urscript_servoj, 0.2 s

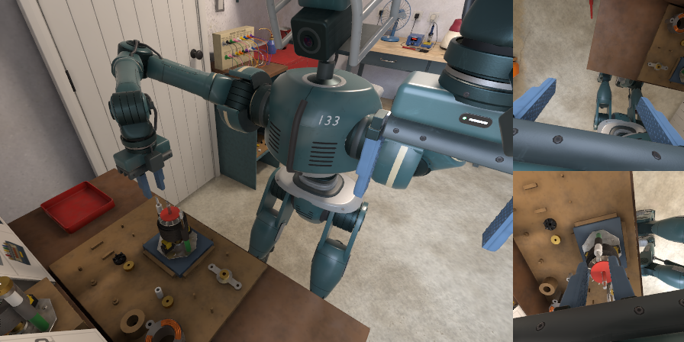R joints 126 60 -115 121 -72 87 -33, 376 -248 207, 0 0 -100, -100 1 0, 28. L joints 156 42 -123 89 -45 109 -140, 380 258 448, 0 0 -100, 0 -100 0, 110. Torso joints 375. Base. Camera 635 229 640, -65 -45 -61, -58 82 1
servoj([2.2007, 1.0416, -2.0131, 2.1057, -1.2548, 1.5147, -0.5779]) # right
rq_move(191) # right
servoj([2.7280, 0.7414, -2.1386, 1.5464, -0.7872, 1.8982, -2.4467]) # left
rq_move(0) # left
set_torso([0.375])
set_base([0.000, 0.000, 0.0000])

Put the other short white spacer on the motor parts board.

servoj([2.1902, 1.0401, -2.0175, 2.1070, -1.2633, 1.5075, -0.5759]) # right
set_base([0.000, 0.000, -0.0002])
